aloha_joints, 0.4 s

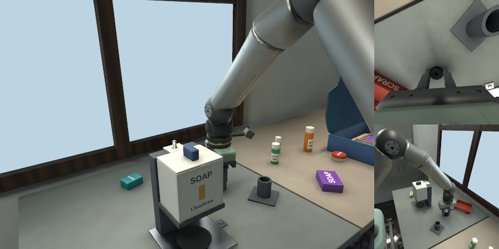R joints 13 33 7 105 -6 43 -77, 545 -68 15, 0 0 -100, -96 27 0, 31. Torso joints 411. Camera 38 348 413, 81 -50 -31, -54 -84 -4
[0.226, 0.581, 0.122, 1.825, -0.105, 0.743, -1.347, 0.28, 0.411]

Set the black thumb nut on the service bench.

[0.226, 0.581, 0.122, 1.824, -0.106, 0.745, -1.349, 0.40, 0.411]
